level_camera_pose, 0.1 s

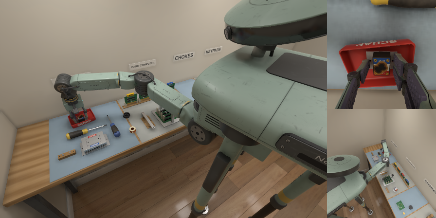R -464 602 640, -9 98 16, -86 0 -51, 48. Base. Camera 637, 2 64 77, 100 -3 0
R384651410491598516414500449048 B500500500

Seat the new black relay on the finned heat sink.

R384650410
